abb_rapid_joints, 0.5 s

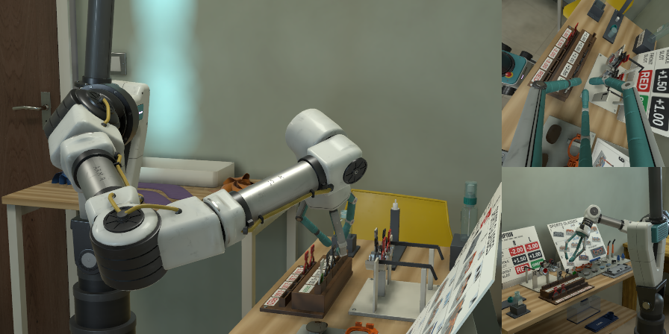R joints 56 57 -42 108 -81 78 -129, 507 -105 939, 10 62 -78, 99 -17 -1, 19, tips 0 -16 200, 13 8 199, -14 8 199. Torso joints 280. Camera 579 -1544 1348, -16 97 -18, 99 16 0
MoveAbsJ [55.7,57.5,-42.2,108.1,-80.9,77.6,-129.5], vmax, fine, tool0;
g_MoveTo 18.9;
Set_thumb [0.0,-15.7,199.5];
Set_index [13.4,7.6,199.1];
Set_middle [-14.0,8.3,198.9];
Set_torso [279.6];

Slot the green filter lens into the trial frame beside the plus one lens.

MoveAbsJ [50.4,60.1,-42.6,111.0,-81.5,74.5,-130.3], vmax, fine, tool0;
g_MoveTo 18.4;
Set_thumb [0.0,-15.8,199.5];
Set_index [13.8,7.5,199.1];
Set_middle [-13.9,8.3,199.0];
